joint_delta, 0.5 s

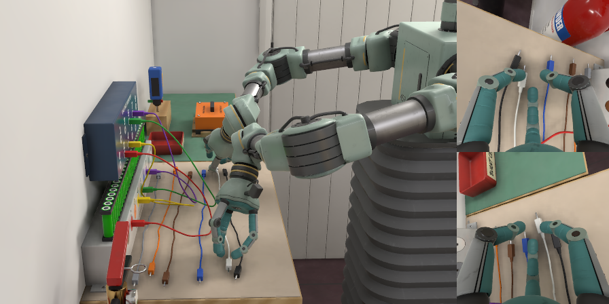R joints 78 26 -100 95 101 -137 -12, 555 -249 39, 28 -61 -74, -61 49 -63, 26, tips 0 -22 147, 18 11 147, -18 10 147. L joints 81 24 -105 98 107 -138 -5, 535 230 38, 26 62 -74, 61 50 62, 27, tips 0 21 147, 19 -11 146, -18 -11 146. Torso joints 419. Base. Camera 549 1194 635, -2 -93 -37, -100 2 0

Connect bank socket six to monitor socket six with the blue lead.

R508459494433514512584499t500500500i500500500m500500500 L497495510438478525544501t500501500i500500500m499500500 B500500500
